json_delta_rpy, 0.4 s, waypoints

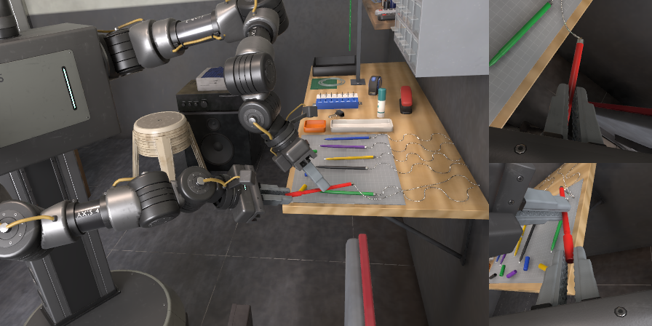R 569 310 66, 30 88 -37, 74 -46 -50, 9. L 610 384 77, 47 35 -81, 82 -51 26, 7. Camera 1111 -234 531, -69 57 -44, 67 74 -9

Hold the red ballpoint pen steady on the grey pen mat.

{"right": {"position": {"x": 8.4, "y": 13.1, "z": 0.0}, "rotation": {"roll": 0.0, "pitch": 0.0, "yaw": -0.2}, "grip": 0.00}, "left": {"position": {"x": -0.6, "y": -1.0, "z": 0.0}, "rotation": {"roll": -0.2, "pitch": 0.2, "yaw": -0.1}, "grip": 0.00}}
